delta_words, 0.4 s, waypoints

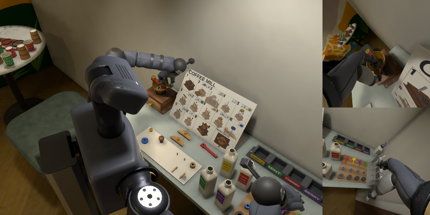R 337 800 385, 0 100 0, 91 0 41, 96, tips 15 -12 123, 21 106 124, 4 106 125, -13 107 122, -28 104 102. L 26 971 1183, 0 100 0, 61 0 -79, 23, tips 15 -28 124, 23 -65 125, 7 -65 125, -10 -40 66, -22 -39 60. Base. Camera 1939, -1 70 72, 100 1 0

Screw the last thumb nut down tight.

R left 1 L left 2 cw 38 close 19t501490498i500503499m499504498r500500498l501500498 B500500500
